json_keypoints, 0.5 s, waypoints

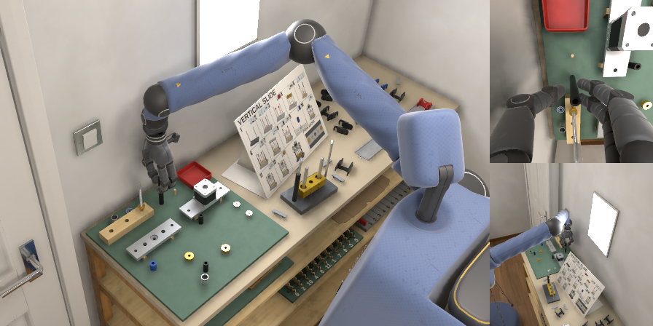R 862 52 956, -2 1 -100, -100 7 2, 19, tips 0 -22 176, 15 20 178, -15 20 178. Base. Camera -219 916 2334, 47 -56 -68, -73 -69 6
{"arm": {"points": [865.1, 51.4, 1075.8, 881.7, 50.9, 955.4, 842.8, 53.6, 956.3], "thumb": [0.0, -21.8, 176.3], "index": [15.2, 19.6, 178.1], "middle": [-15.2, 19.9, 178.1]}, "base": [0.0, 0.0, 0.000]}

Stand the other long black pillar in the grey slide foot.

{"arm": {"points": [865.3, 51.4, 1075.6, 873.5, 51.4, 955.4, 851.3, 53.0, 955.9], "thumb": [0.0, -13.7, 176.3], "index": [15.2, 9.9, 178.2], "middle": [-15.2, 10.2, 178.1]}}
